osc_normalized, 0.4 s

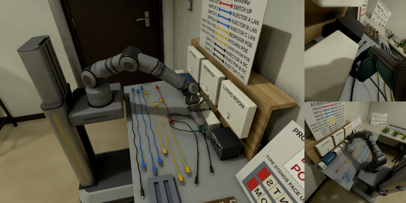R 544 -295 778, 16 -1 -99, -13 -99 -1, 0, tips 13 30 90, 15 47 92, 6 38 53. Base. Camera 232 -929 1455, 10 81 -58, 98 -17 -7

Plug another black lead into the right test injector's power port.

[0.037, 0.004, 0.006, 0.003, -0.004, -0.042, 1.00, 0.000, 0.000, 0.000, 0.000, 0.000, 0.000, 0.000, 0.000, 0.000, 0.000, 0.000, 0.000]
